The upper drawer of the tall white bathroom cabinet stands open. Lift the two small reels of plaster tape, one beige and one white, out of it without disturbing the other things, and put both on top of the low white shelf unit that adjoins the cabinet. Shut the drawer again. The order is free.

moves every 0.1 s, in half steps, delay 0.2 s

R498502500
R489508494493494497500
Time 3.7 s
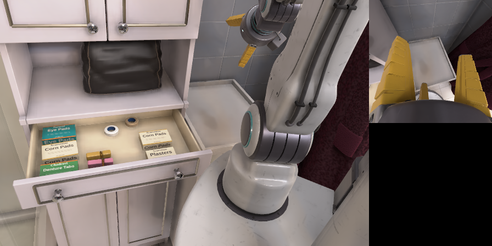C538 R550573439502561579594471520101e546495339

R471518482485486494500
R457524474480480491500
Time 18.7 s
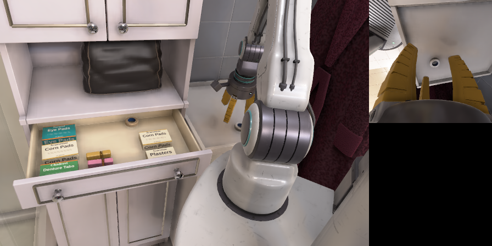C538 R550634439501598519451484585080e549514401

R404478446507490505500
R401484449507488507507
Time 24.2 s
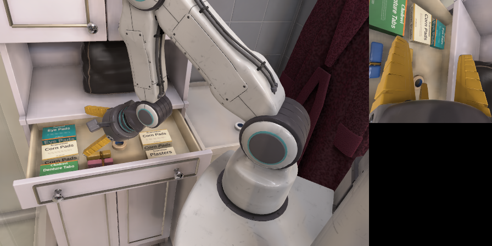C538 R452634402438569536448429547101e491524379

R520512511492488465472
R522518513490488465500
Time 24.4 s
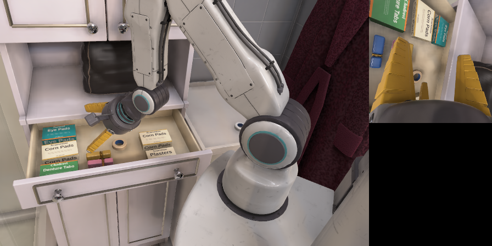C538 R453633403444575534441435547095e494522379

R525522514490488465479
R524526512488488465500
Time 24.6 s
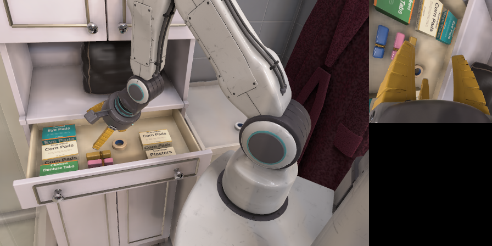C538 R455634404452583530431444545080e496519378

R524528512486488466493
R524528512485486468500
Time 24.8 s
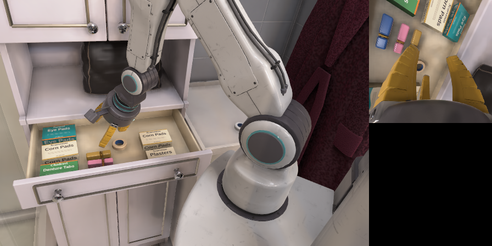C538 R458636405462589525422455544063e497519379

R524530512485486468500
R524530512483486470500
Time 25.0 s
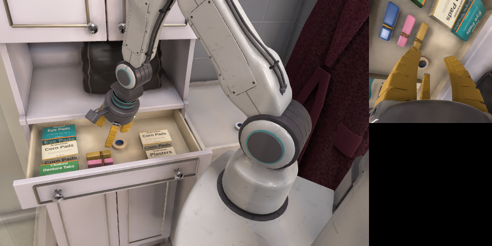C538 R460639407473594519415467542057e497520381

R522528511484488474500
R515518508489492483500
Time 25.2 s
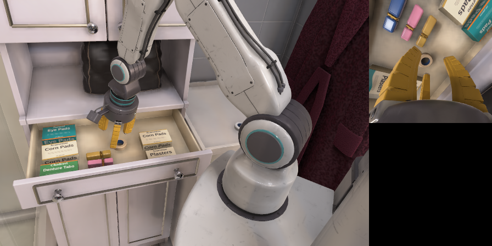C538 R462642408483598512410480539057e496523384

hold
hold
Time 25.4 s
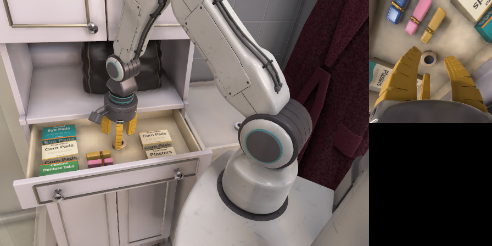C538 R465645409493600506407491535057e495526387

hold
R496518499
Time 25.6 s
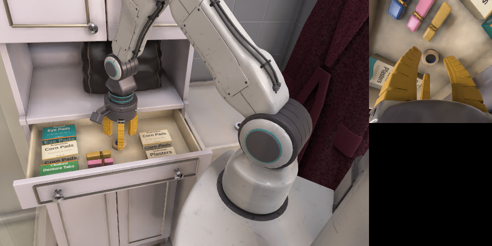C538 R466645409495600504406494534057e494527387

R493530497500498500500
R496534499
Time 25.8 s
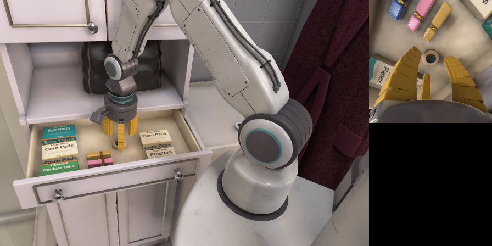C538 R466645409495600504406494534057e494527387

R498526500
R500518500
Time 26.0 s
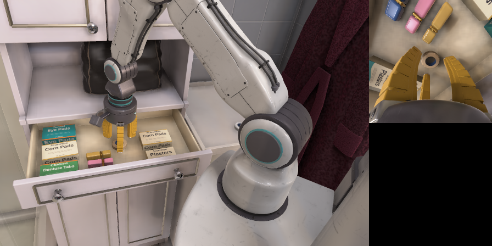C538 R465648409495600504406495533057e493529388

hold
R502504500500500500466
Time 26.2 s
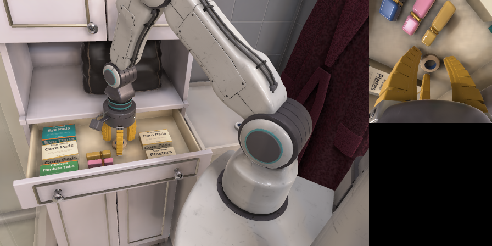C538 R465651409495600504406494533057e491531389

hold
hold
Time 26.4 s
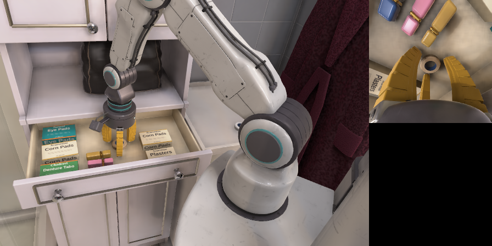C538 R465651409495600504406495533057e491532389

hold
hold
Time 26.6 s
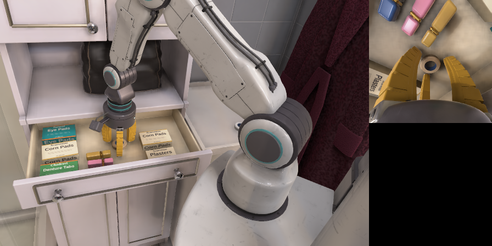C538 R465651409495600504406495533057e491532389

hold
R500504502
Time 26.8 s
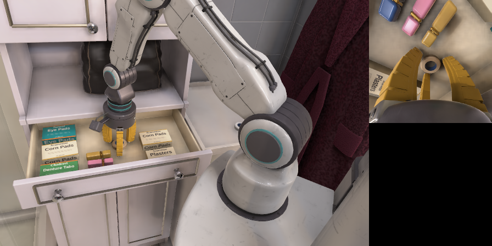C538 R465651409496600503406495533045e491532389

hold
hold
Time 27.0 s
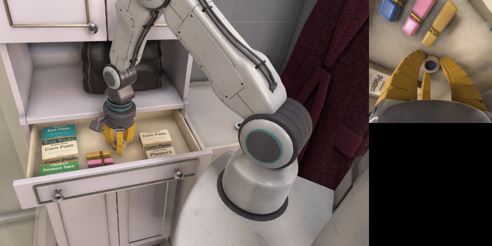C538 R465651409495600503406495533038e491532389

hold
R500502502
